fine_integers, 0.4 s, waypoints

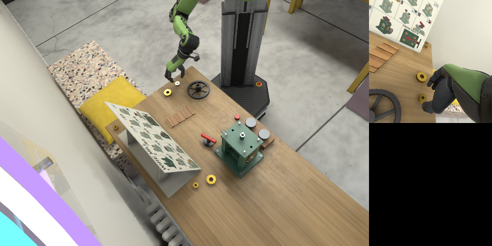R 372 -388 59, 0 0 -100, 37 -93 0, 40, tips 15 19 124, 24 74 125, 6 74 125, -10 40 66. Base. Camera 1230 -198 1071, -49 -12 -86, -4 99 -11
37205,-38835,5863,30841,5913,9,3996,1508,1924,12443,2364,7411,12543,585,7429,12518,-983,4017,6636,0,0,0

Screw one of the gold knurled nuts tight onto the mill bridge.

37267,-38991,4507,30661,6801,9,2897,1508,2524,12343,2364,7111,12493,585,7179,12468,-982,4018,6535,1,0,0
